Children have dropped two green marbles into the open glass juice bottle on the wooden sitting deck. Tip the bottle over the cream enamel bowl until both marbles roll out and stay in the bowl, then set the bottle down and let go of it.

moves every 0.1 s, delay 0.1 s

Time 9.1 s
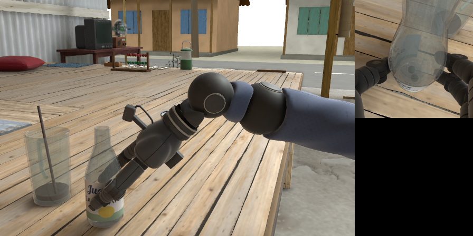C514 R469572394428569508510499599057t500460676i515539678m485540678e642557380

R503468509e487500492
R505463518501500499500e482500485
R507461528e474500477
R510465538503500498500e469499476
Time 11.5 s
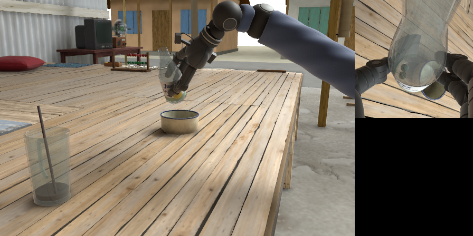C514 R500539511447572545504448586057t500460676i515539678m485540678e632542424

R515504551508500497500e533477540
R514505550508500497500e530476536
R514507549508500497500e526476533
R514508549508500497500e523477530
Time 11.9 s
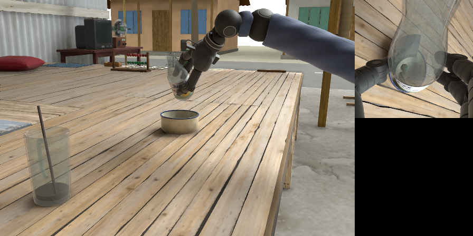C514 R506542533451569553500439579057t500460676i515539678m485540678e645532441

R514510549508500497500e519478527
R514510549508500497500e516478525
R514512547508500497500e512480522
R513512544507500497500e507482518
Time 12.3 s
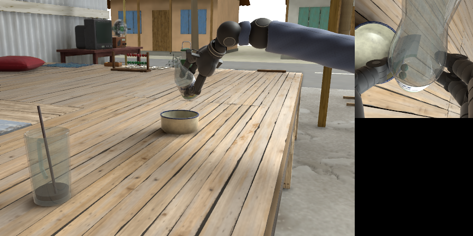C514 R512547556455565561497431572057t500460676i515539678m485540678e653522454

R512512541507500497500e503484515
R510511535506500498500e501487512
R507509526505500498500
R505506517504500499500
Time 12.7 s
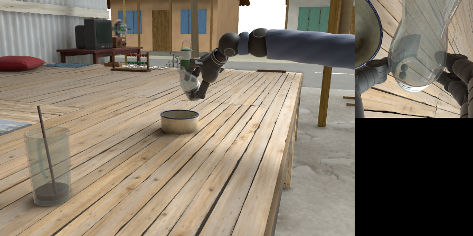C514 R517552573457561566494425566057t500460676i515539678m485540678e655515461

R503503511
R502501505501500500500
hold
hold
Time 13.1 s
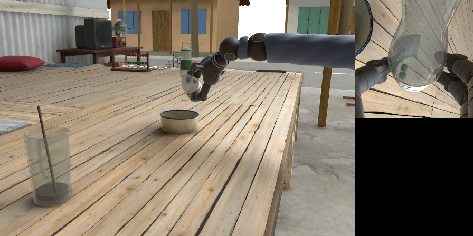C514 R518554578458560568493423563057t500460676i515539678m485540678e655514462

hold
hold
hold
hold
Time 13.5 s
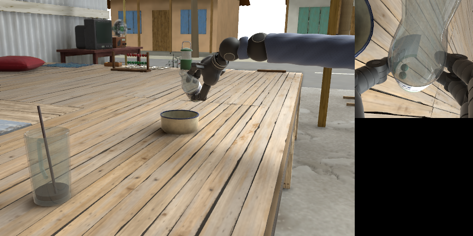C514 R518554578458560568493423563057t500460676i515539678m485540678e655514462

R500497498
hold
hold
hold
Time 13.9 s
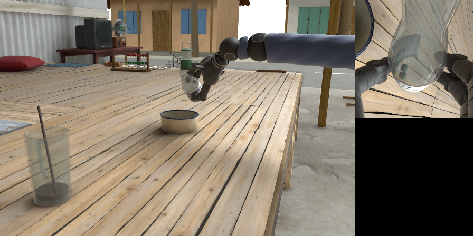C514 R518554578458560568493423563057t500460676i515539678m485540678e655514462

R499498500502499498500
R499498502503497497500
R498499504506494495500
R498501506508492493500
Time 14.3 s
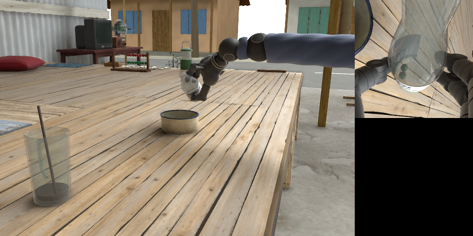C514 R518554579457559569489421560057t500460676i515539678m485540678e655513463

R497502508510491491500
R496501510511491490500
R494502508512490489500
R494503507513490489500
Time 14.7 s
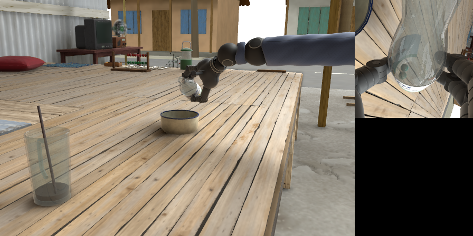C514 R516556583456554571470416545057t500460676i515539678m485540678e656508467

R494503506513491490500
R493503505512491490500
R492502503513491489500e492489509
R492503502513492489500
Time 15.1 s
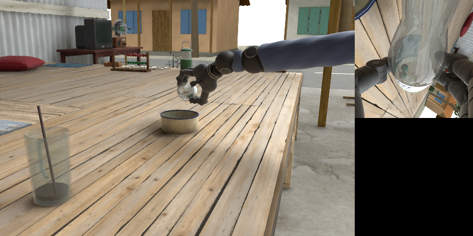C514 R513558586454548575452416524057t500460676i515539678m485540678e654503471

R492501501512493490500
R492501500512493490500
R492499499512494491500
R492499498511494492500
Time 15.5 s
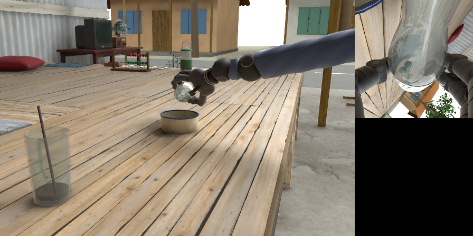C514 R509560587452540578437422502057t500460676i515539678m485540678e652500474

R493497498510495492500
R493496498510496493500
R492497496510496493500
R493496496510496493500
